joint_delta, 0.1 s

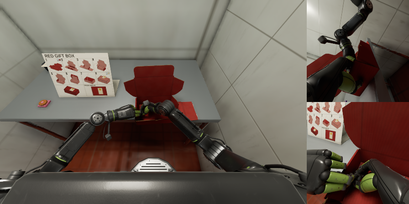R joints 23 13 -46 99 28 -61 52, 432 76 823, -20 56 -81, 98 18 -11, 2, tips 15 37 125, 23 54 125, 6 55 125, -10 41 66, -21 39 60. L joints 1 38 -22 109 89 -41 -91, 421 107 842, 55 -37 -75, 1 90 -43, 10, tips 16 -35 123, 23 -60 124, 10 -60 124, -10 -43 56, -22 -42 51. Torso joints 446. Base. Head 0 54. Camera 95 1 1406, 59 0 -81, 0 -100 0

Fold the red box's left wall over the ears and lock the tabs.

R502493494495496503504502t500500500i501502501m500502500r500500500l500500500 L500497500497506500493490t502475489i498509497m495518489r500500500l501501500 B500500500
